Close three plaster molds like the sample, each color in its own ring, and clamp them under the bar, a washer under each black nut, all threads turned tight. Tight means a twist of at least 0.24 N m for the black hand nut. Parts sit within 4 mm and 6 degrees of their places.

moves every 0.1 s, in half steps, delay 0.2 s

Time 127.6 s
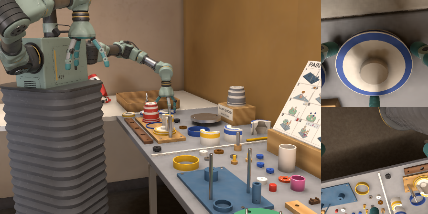C512 R432523559500600500547500588142t500418647i571541647m429541647e391484506 L509611747500600500575500567110t500563647i554469647m445468647e448520764

Lt500497500i501500500
Lt500497500m504502500
Lt500501500i498501500m501500500
L496496500t500494500i489506500m509506500
Lt500486500i480511499m518511499
Lt500481499i476513498m523514498
Li478513498
hold
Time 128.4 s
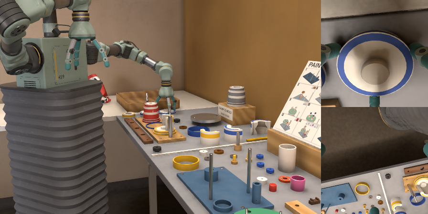C512 R432523559500600500547500588142t500418647i571541647m429541647e391484506 L509611747500600500575500567102t500560647i551471647m449471647e448520764

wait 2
L498486499
L497474496
L498454492501504498500
L495436484501508498500
L494418469500516500500
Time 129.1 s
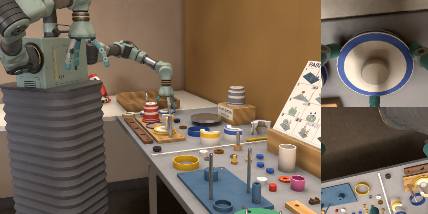C512 R432523559500600500547500588142t500418647i571541647m429541647e391484506 L509609747500600500575500567101t500560647i550471647m450471647e447520764

L490406451500524500500
L486398424500538500500e496494503
L480398401500550500500e506498497
L477402377500564500500e524502490
